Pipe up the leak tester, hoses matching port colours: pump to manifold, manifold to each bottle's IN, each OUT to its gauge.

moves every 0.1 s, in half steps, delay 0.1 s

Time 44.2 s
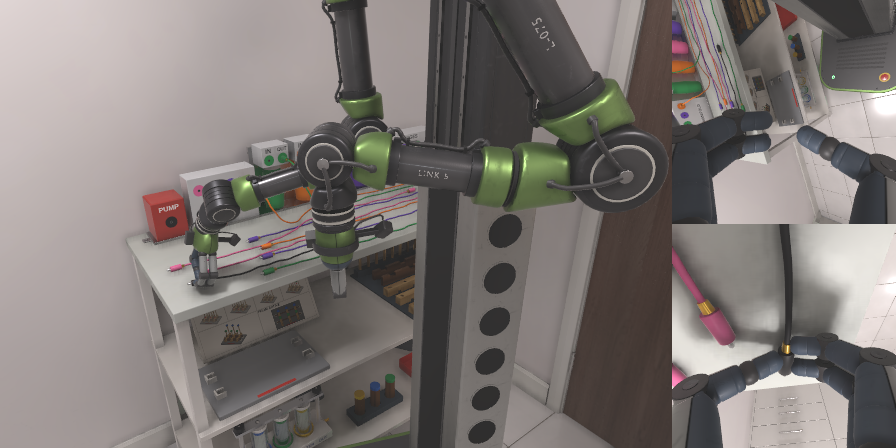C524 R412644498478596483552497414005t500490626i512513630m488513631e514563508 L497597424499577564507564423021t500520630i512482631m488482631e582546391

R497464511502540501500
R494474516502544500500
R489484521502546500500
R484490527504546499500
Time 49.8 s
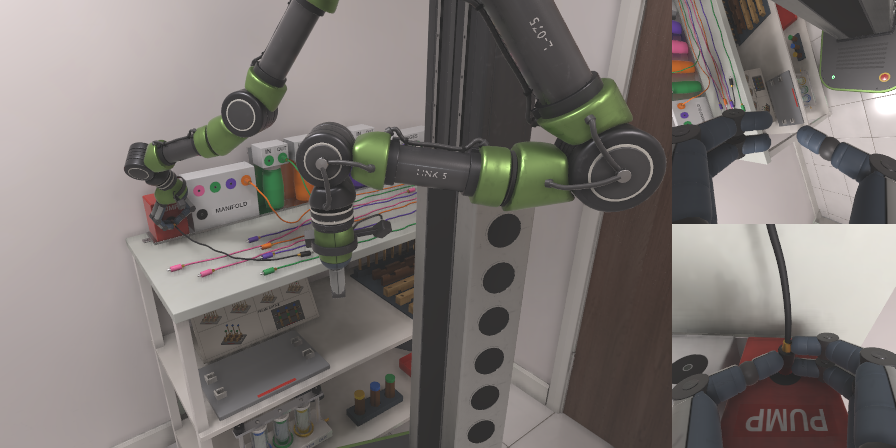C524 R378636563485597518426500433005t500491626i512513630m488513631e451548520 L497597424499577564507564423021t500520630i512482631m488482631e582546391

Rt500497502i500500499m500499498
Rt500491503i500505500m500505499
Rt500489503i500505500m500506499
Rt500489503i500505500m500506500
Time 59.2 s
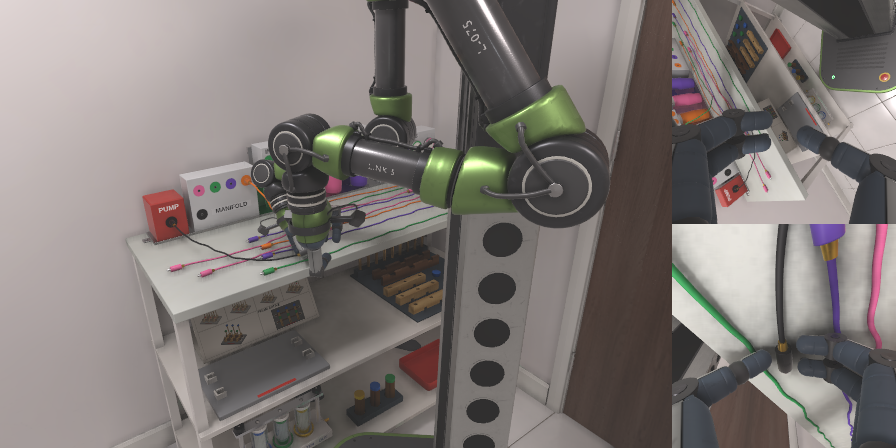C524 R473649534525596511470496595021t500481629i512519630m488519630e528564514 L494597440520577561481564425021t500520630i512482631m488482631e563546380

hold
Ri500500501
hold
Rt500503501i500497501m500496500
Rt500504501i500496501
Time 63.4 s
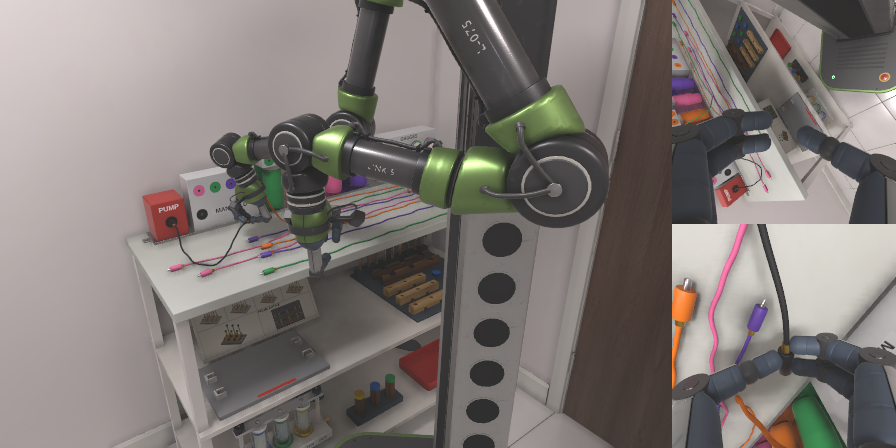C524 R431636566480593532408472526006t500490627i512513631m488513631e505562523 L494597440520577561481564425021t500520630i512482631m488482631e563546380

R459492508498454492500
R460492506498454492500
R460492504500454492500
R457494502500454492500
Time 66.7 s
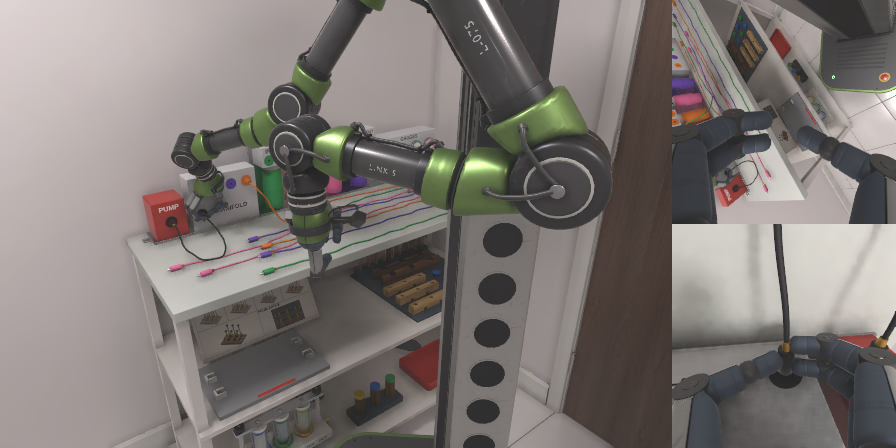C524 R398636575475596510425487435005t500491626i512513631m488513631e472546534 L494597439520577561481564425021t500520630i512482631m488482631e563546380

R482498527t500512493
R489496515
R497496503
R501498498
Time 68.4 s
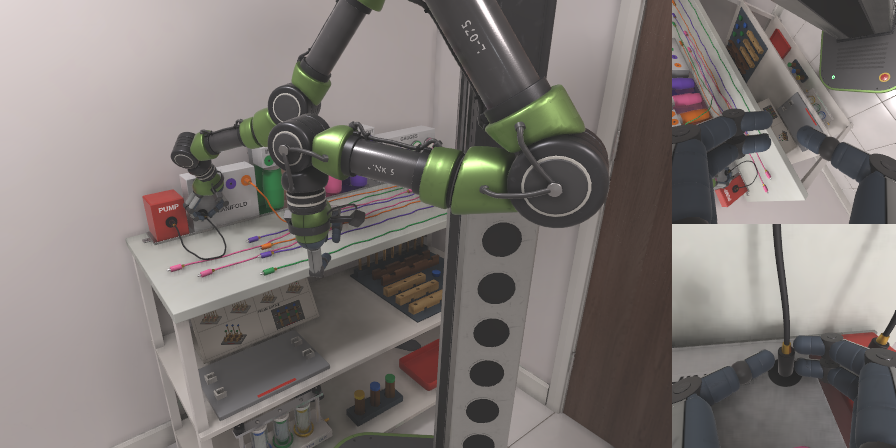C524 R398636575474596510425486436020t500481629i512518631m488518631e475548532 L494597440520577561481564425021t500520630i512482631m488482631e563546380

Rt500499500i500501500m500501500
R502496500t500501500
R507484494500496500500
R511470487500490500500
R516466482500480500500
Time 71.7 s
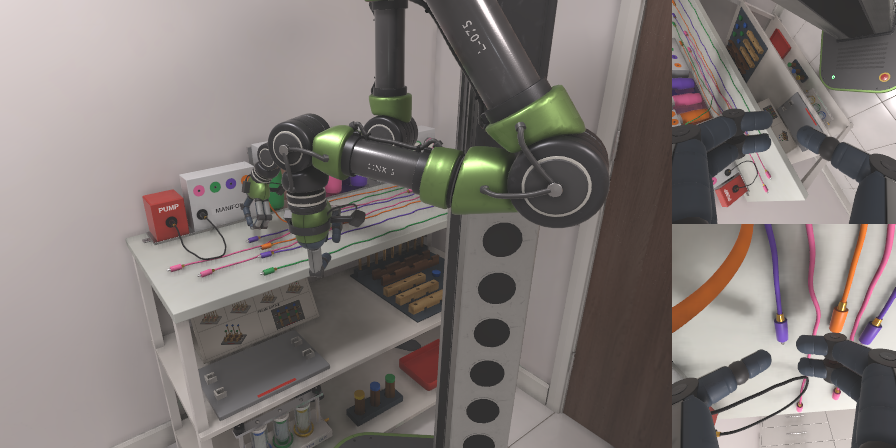C524 R436638560480596481561497421022t500480629i512519631m488519631e529564513 L494597440520577561481564425021t500520630i512482631m488482631e563546380

hold
R500512500500502500500
R500526502
R502538501500504500500
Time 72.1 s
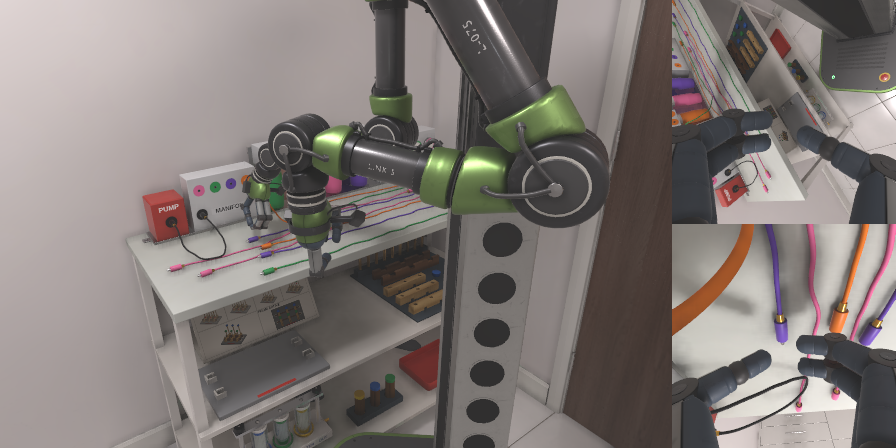C524 R436639560480596481561497421022t500480629i512519631m488519631e528564513 L494597440520577561481564425021t500520630i512482631m488482631e563546380

R502540501
R502534501
R502528501
R502522500
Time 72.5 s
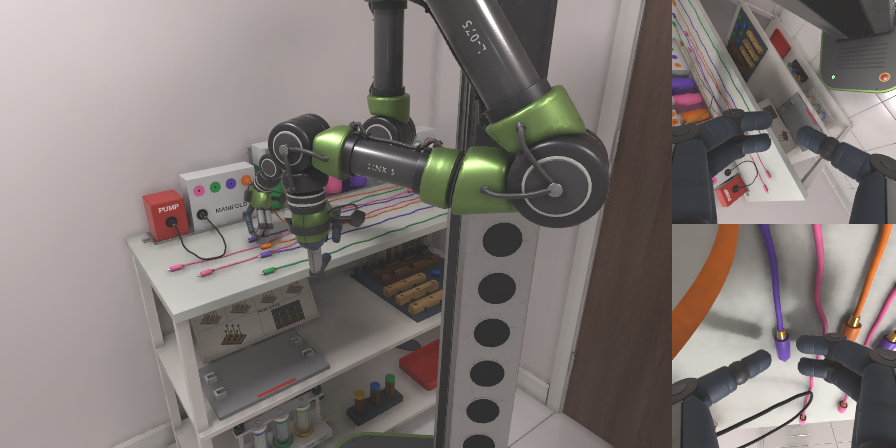C524 R436646561480596481560497420022t500480629i512519631m488519631e527564514 L494597440520577561481564425021t500520630i512482631m488482631e563546380

R502518500
R502512500
hold
hold
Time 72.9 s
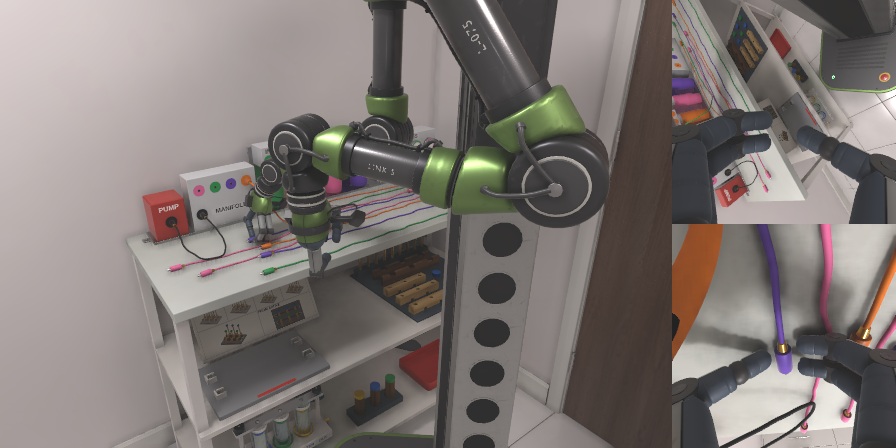C524 R436649561479596481560497420021t500480629i512519630m488519631e526564514 L494597440520577561481564425021t500520630i512482631m488482631e563546380

hold
Rt500504500i500496501m500496500
Rt500505500m500495500
Rm500495500
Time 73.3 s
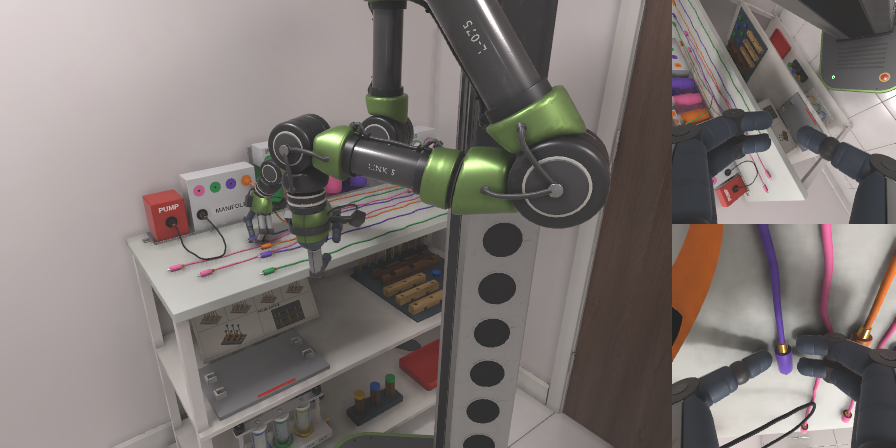C524 R436649561480596481560497420016t500483629i512517630m488517631e526564514 L494597440520577561481564425021t500520630i512482631m488482631e563546380

R500502500t500505500i500496500m500495500
Rt500505500i500496501m500495500
Ri500496501m500495500
Rt500499500i500496501m500501500
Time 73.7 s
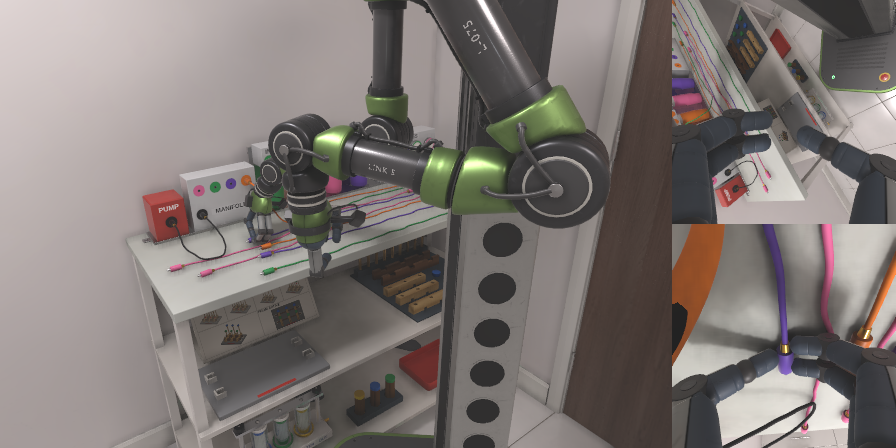C524 R436649561480596481560497420009t500487630i512513630m488513631e526564514 L494597440520577561481564425021t500520630i512482631m488482631e563546380

Rt500505496i500497498m500495497
Rt500512492i500493496m500491494
Rt500517488i500490494m500487492
Rt500515490
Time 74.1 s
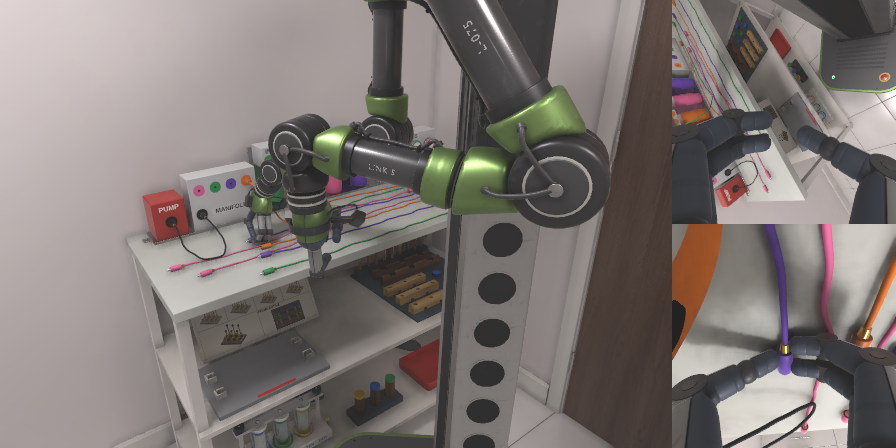C524 R436649561480596481560497420006t500490627i512513630m488513631e526564514 L494597440520577561481564425021t500520630i512482631m488482631e563546380

Ri500489494
hold
hold
hold
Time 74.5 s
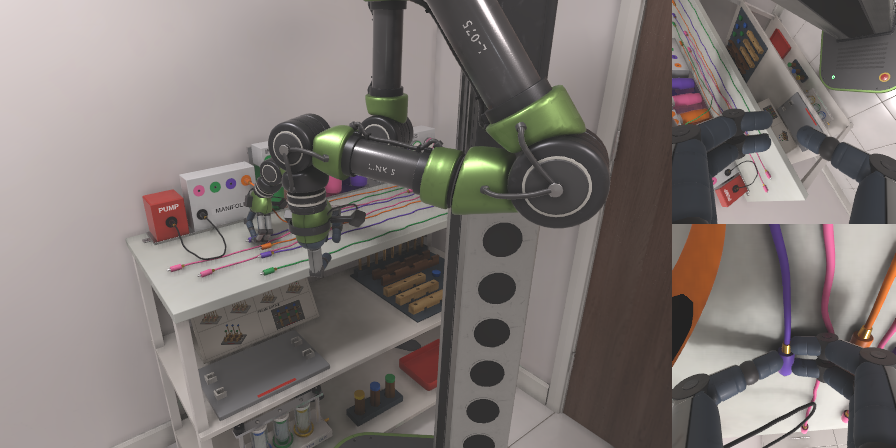C524 R436649561480596481560497420005t500491626i512513630m488513631e526564514 L494597440520577561481564425021t500520630i512482631m488482631e563546380

hold
R502498500
R500484500500504500500
R499466502500508500500t500511494i500490495m500488493
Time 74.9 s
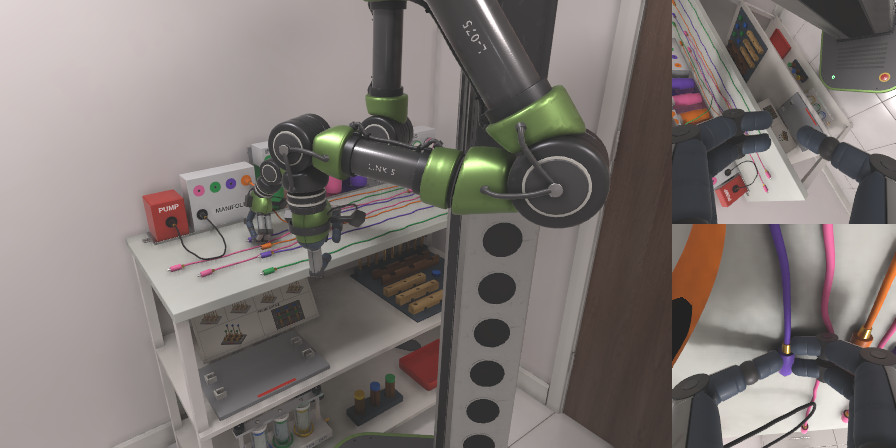C524 R436648561480596481559497419005t500491626i512513630m488513631e526564514 L494597440520577561481564425021t500520630i512482631m488482631e563546380

R496446507500518500500t500508496i500492496m500490495
R493434512500526498500
R487432515500536498500
R482438519500540498500
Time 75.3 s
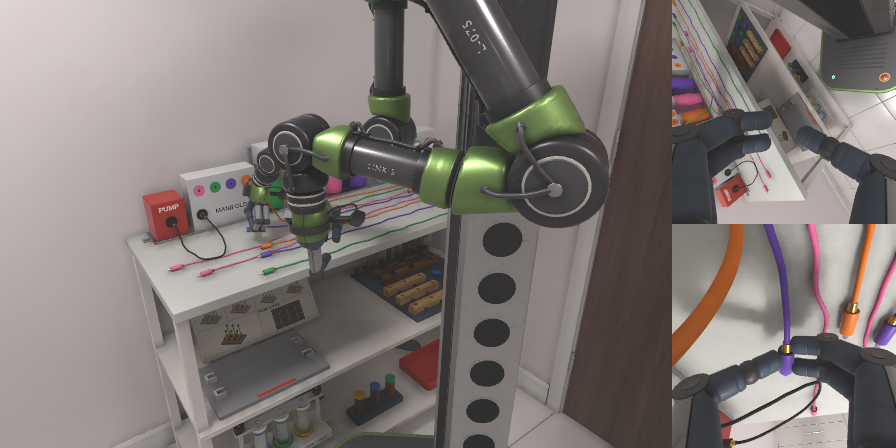C524 R435638563478596484547496412006t500490627i512513630m488513631e528564514 L494597440520577561481564425021t500520630i512482631m488482631e563546380

R481448521500544500500
R481454521502544500500
R481458521502544500500
R481462521501544498500
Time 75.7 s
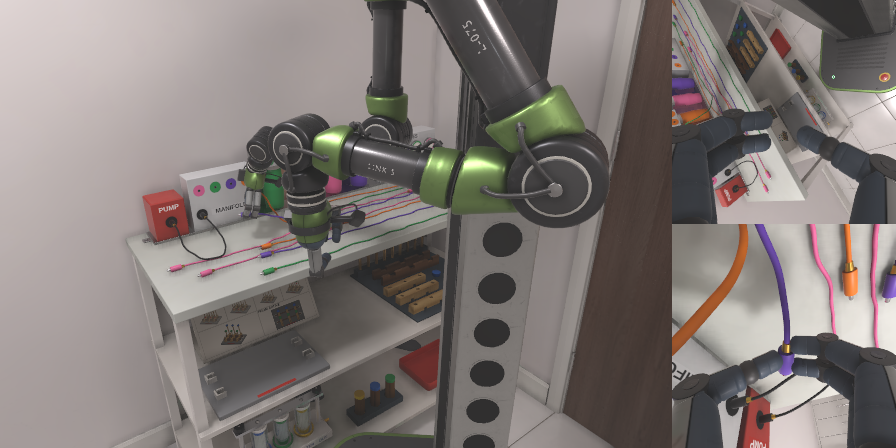C524 R431629567475596491522497403006t500490627i512513630m488513631e525564515 L494597440520577561481564425021t500520630i512482631m488482631e563546380

R480464519501544498500
R480468519501544498500
R482470519501544498500
R483472516501544498500
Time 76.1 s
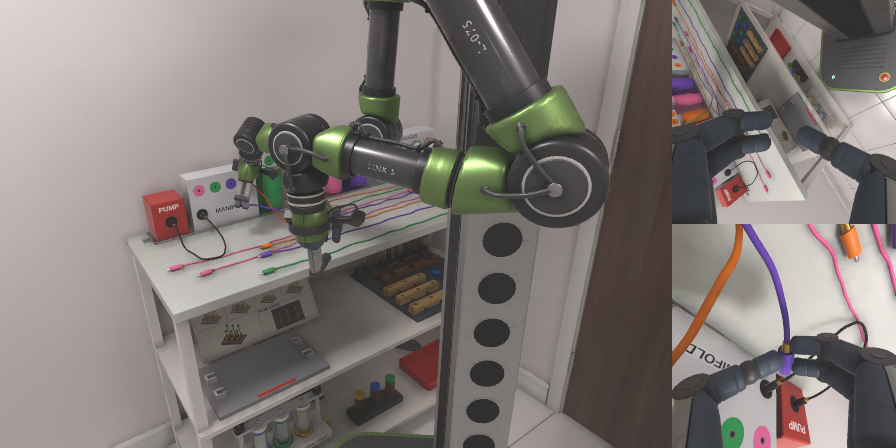C524 R427624570474597499495497400006t500490627i512513630m488513631e519564518 L494597440520577561481564425021t500520630i512482631m488482631e563546380

R489474513503544495500
R494476510503544495500
R500478508501544496500
R504480507501544496500
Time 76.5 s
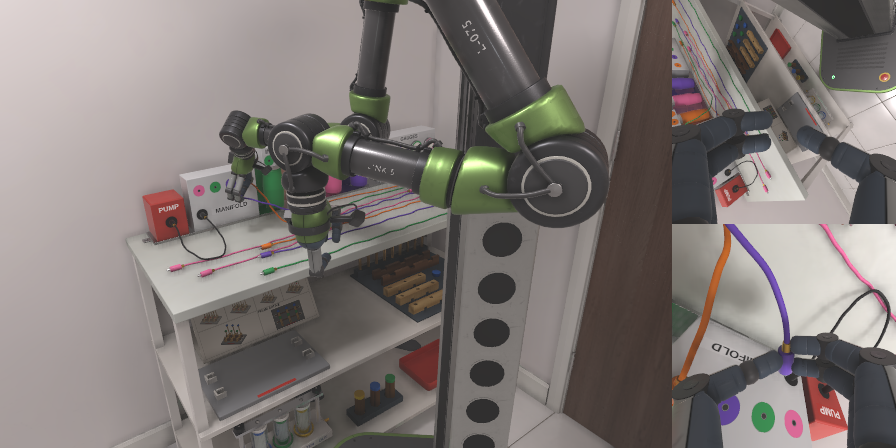C524 R426619573477597507468499405006t500490627i512513630m488513631e513563520 L494597440520577561481564425021t500520630i512482631m488482631e563546380

R506482509499544496500
R508486508500544498500
R505488513500544498500
R502492516500542498500
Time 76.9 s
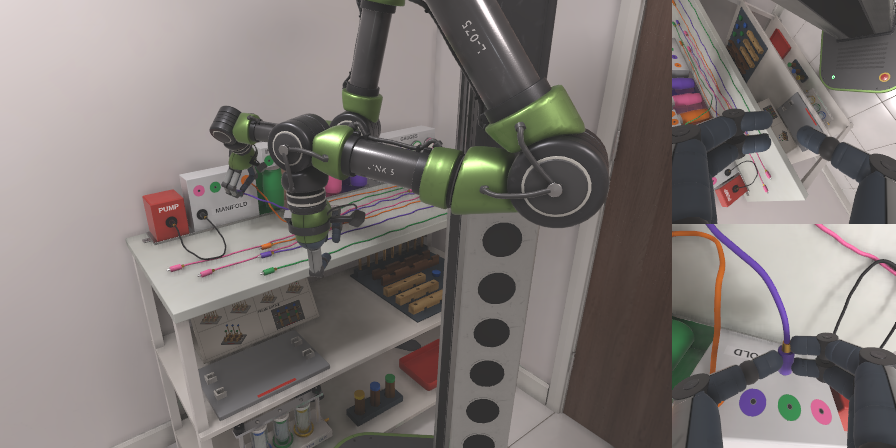C524 R427617575481597512444499417006t500490627i512513630m488513631e508562522 L494597440520577561481564425021t500520630i512482631m488482631e563546380

R497494521500540498500
R496498524500534498500
R493500522500526498500
R492502518500518500500
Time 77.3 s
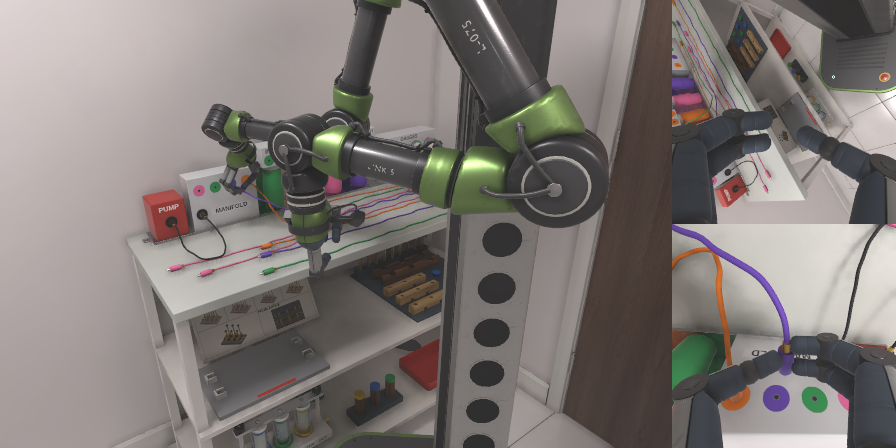C524 R426616579485598516427500431006t500490627i512513630m488513631e502561525 L494597440520577561481564425021t500520630i512482631m488482631e563546380

R495502512500510500500
hold
hold
hold
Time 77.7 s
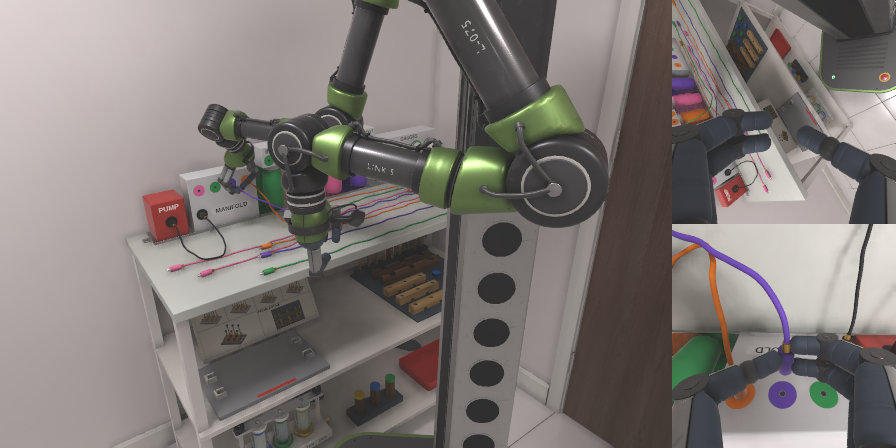C524 R425617580486598516424500434006t500490627i512513630m488513631e499560526 L494597440520577561481564425021t500520630i512482631m488482631e563546380

hold
hold
hold
R503498497
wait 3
R495498512
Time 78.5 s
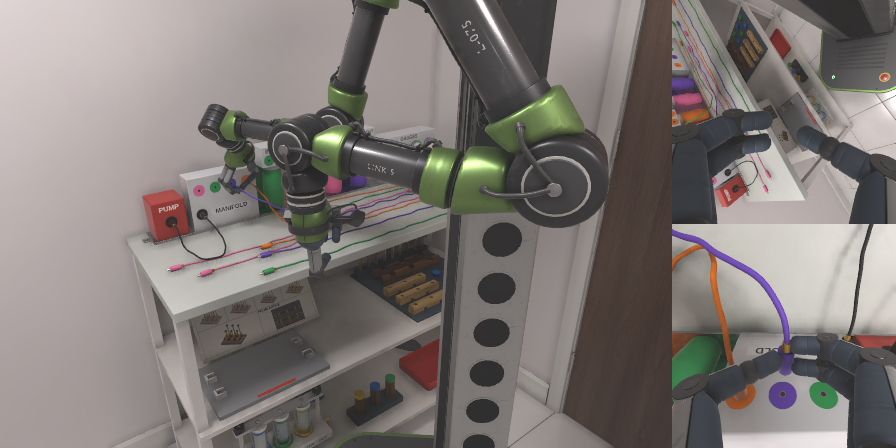C524 R425617580486598516425500434006t500490627i512513630m488513631e500560526 L494597440520577561481564425021t500520630i512482631m488482631e563546380

R487498524500502502500
R480498534
R480498534
R484498527502500500500
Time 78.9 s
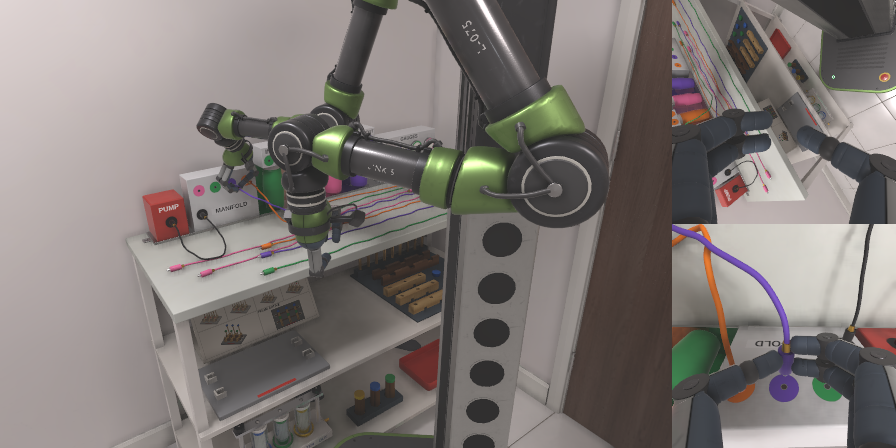C524 R422617585485597517424500435006t500490627i512513630m488513631e496559528 L494597440520577561481564425021t500520630i512482631m488482631e563546380

R488498519
R492498516
R492498516
R488498519
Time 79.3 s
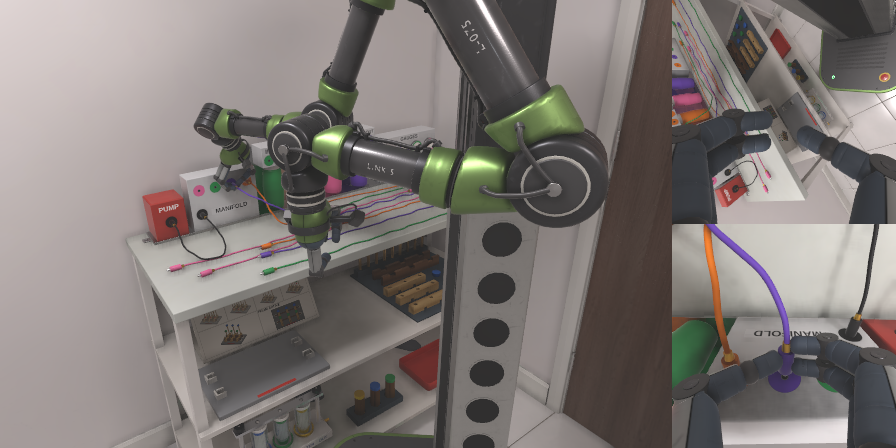C524 R420617588486597517424500435006t500490627i512513630m488513631e493557530 L494597440520577561481564425021t500520630i512482631m488482631e563546380

R487498522
R480498530t500510495i500490495m500489494
R476498537t500511493i500489494m500487493
R478498534t500512492i500488493m500486492
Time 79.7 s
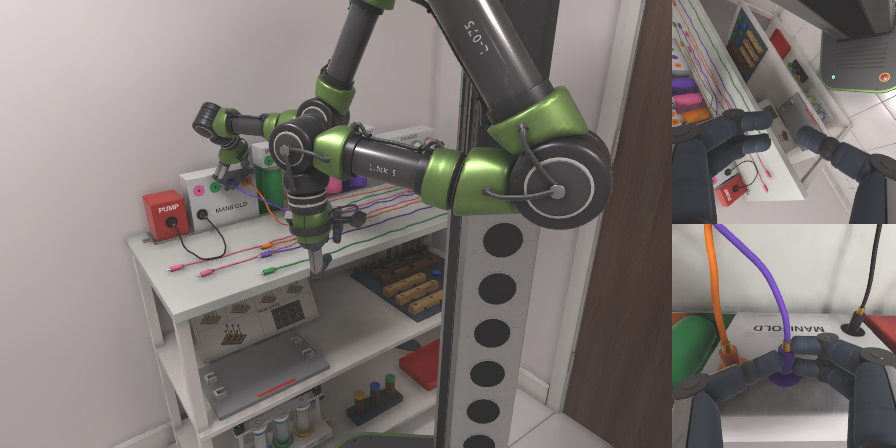C524 R419617590486598517424501435005t500491626i512513631m488513631e490556532 L494597439520577561481564425021t500520630i512482631m488482631e563546380

R483498525
R491498513
R499498502
R503498495
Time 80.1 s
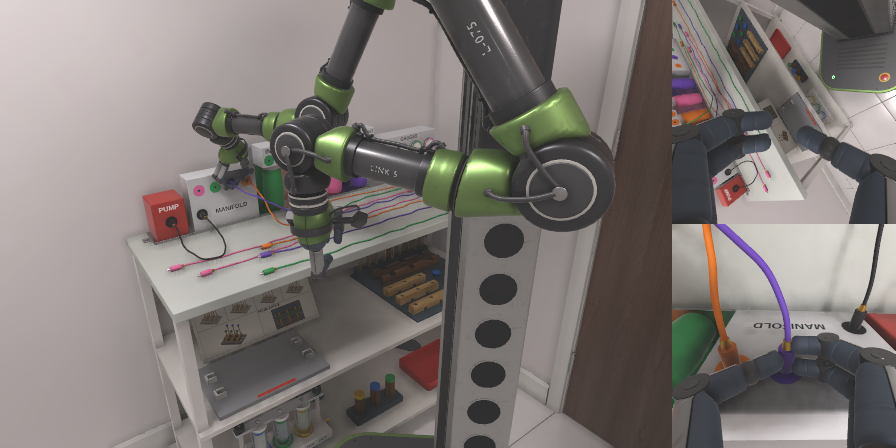C524 R419617590485597518424500435005t500491626i512514630m488513631e490556532 L494597439520577561481564425021t500520630i512482631m488482631e563546380

R504498493
R504498493
hold
Rt500511494i500489494m500487493
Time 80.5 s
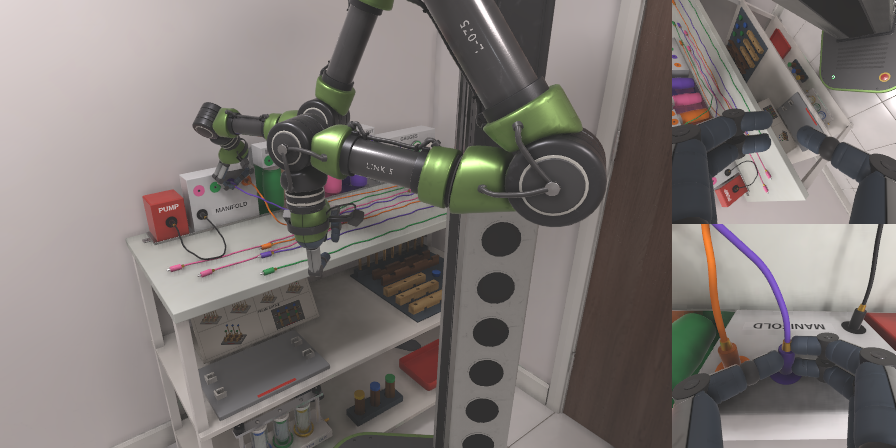C524 R419617590485597518424500435005t500491626i512513630m488513631e492557531 L494597441520577561481564425021t500520630i512482631m488482631e563546381

Rt500508496i500491495m500489494
Rt500510494i500489494m500488493
hold
Rt500506496i500493495m500492494
Rt500497500i500500498m500499497
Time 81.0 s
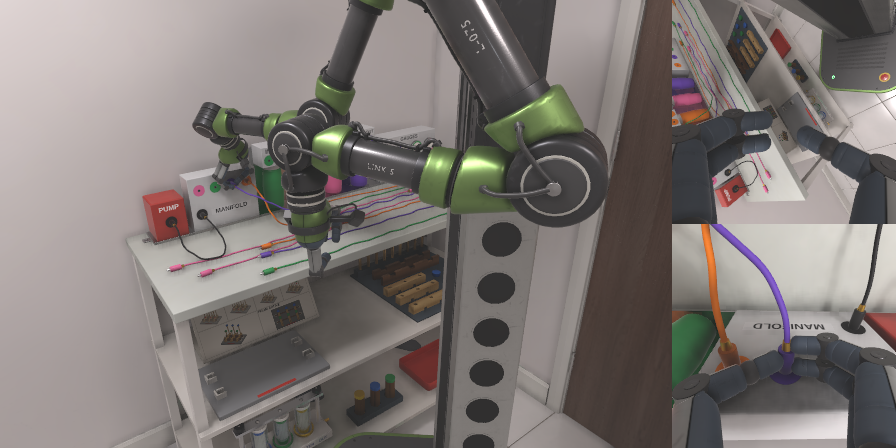C524 R419617590485597517424500435005t500491626i512513631m488513631e492557531 L494597440520577561481564425021t500520630i512482631m488482631e563546380

Rt500490503i500505500m500505499
Rt500489503i500506500m500506499
Rt500490504m500507501
R502498500t500496501m500503500
Ri500501500
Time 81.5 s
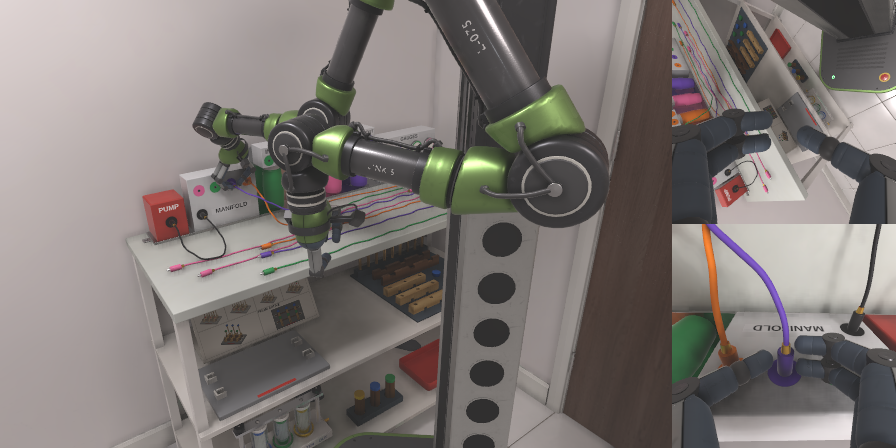C524 R419617589485597517424500435022t500480630i512519630m488519630e492557531 L494597440520577561481564425021t500520630i512482631m488482631e563546380

R502496500
R504482493500496502500t500501500i500499500
R509466485500492502500
R510458475500480500500
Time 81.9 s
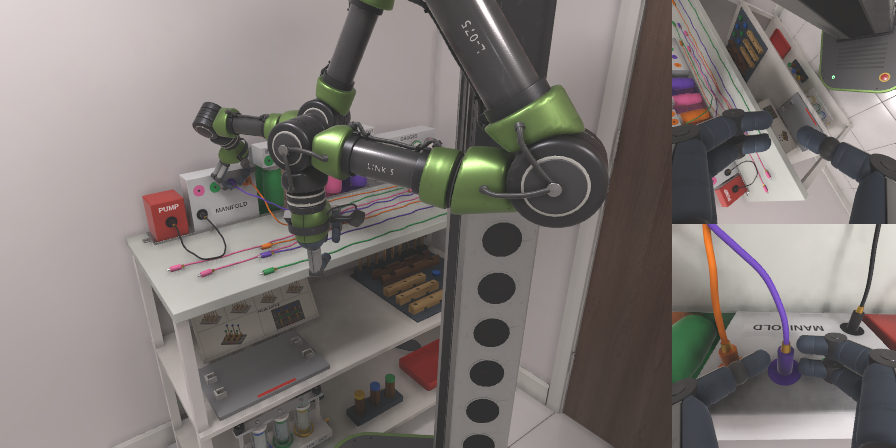C524 R419615589485597517425500434022t500480629i512519630m488519630e493557530 L494597440520577561482564425021t500520630i512482631m488482631e563546380

R508462467500470500500
R500474459500460500500
R495488454500456502500
R488502450500454502500
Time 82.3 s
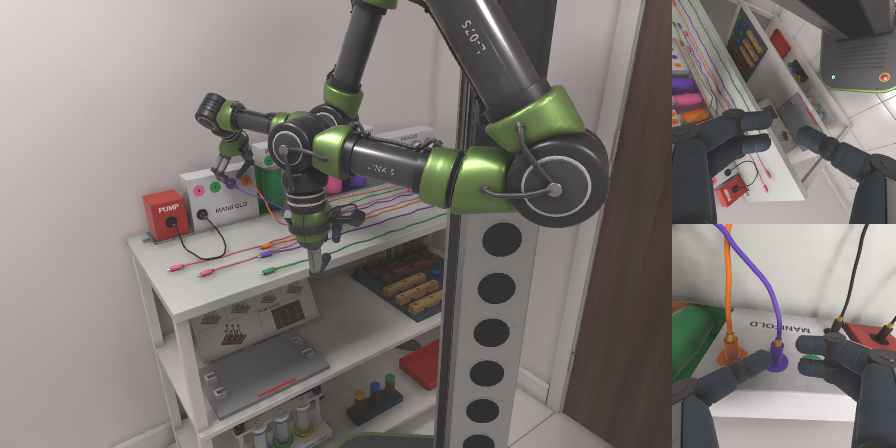C524 R420609583482597514438500421021t500480630i512518630m488519630e499560526 L494597440520577561481564425021t500520630i512482631m488482631e563546380

R482512445499454502500
R476520436499454502500
R470524429499454502500
R463530418499454504500
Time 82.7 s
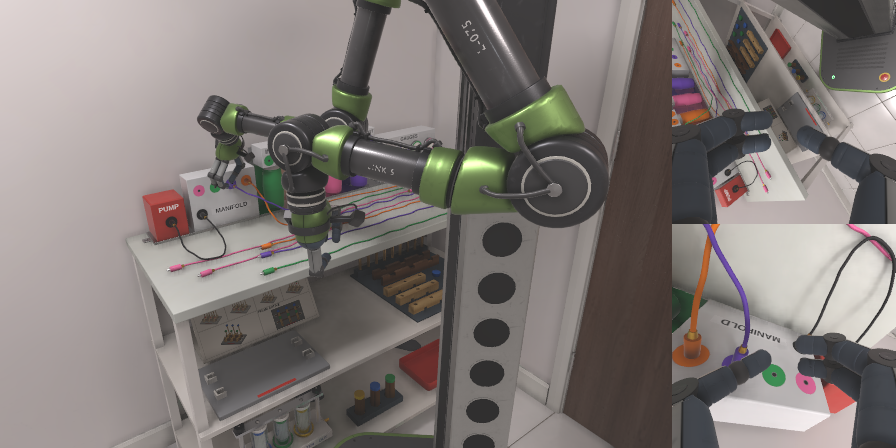C524 R416612573478597508463499407021t500480630i512518630m488519630e504561523 L494597440520577561481564425021t500520630i512482631m488482631e563546380

R457536408499454504500
R450540397497454505500
R447542392497454503500
R446542390497454503500
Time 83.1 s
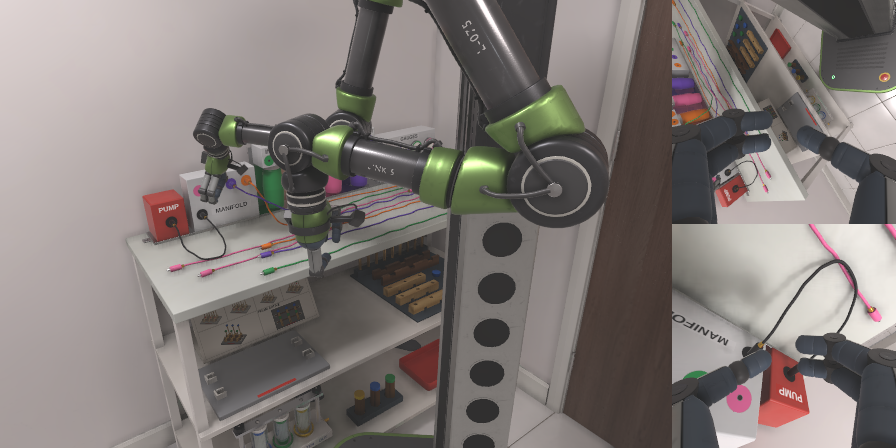C524 R408618556475597501490498400021t500480630i512518630m488519630e504562520 L494597440520577561481564425021t500520630i512482631m488482631e563546380

R446542390499454502500
R451540395499454502500
R455538400499454502500
R460538413499454502500
